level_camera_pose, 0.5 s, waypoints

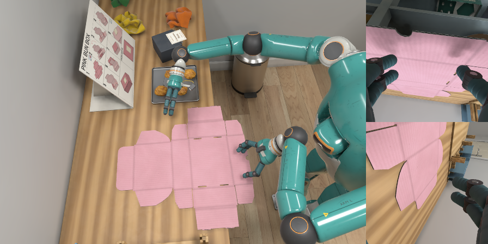R -109 1019 704, -22 45 -87, 4 -88 -47, 115, tips 0 -90 135, 12 42 147, -12 41 147. L 168 1071 507, -60 80 3, 6 9 -99, 80, tips 0 50 146, 12 -48 146, -12 -48 146. Base. Camera 1115, -5 84 54, 100 5 0
R473755426478545413504412453115t500500500i500500500m500500500 L542768377440580503506509401080t500500500i500500500m500500500 B500500500

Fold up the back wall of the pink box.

R468760428478531407513407466080t500538510i500501500m500501500 L542776381437577502506508401080t500499499
